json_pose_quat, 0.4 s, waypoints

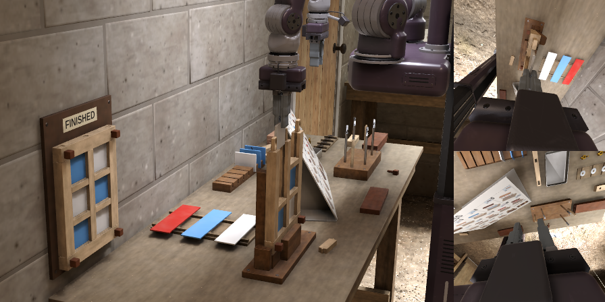R 328 -267 371, 0 0 -100, -1 -100 0, 34. L 221 431 341, -1 0 -100, 100 3 -1, 4. Base. Camera -234 1910 710, 35 -89 -27, -93 -37 1
{"right": {"position": [0.328, -0.267, 0.371], "rotation": [0.000, 1.000, -0.003, -0.002], "gripper": 0.034}, "left": {"position": [0.221, 0.431, 0.341], "rotation": [0.002, -0.695, -0.719, 0.003], "gripper": 0.004}, "base": [0.000, 0.000, 0.000]}

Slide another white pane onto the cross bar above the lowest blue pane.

{"left": {"position": [0.220, 0.431, 0.283], "gripper": 0.000}}
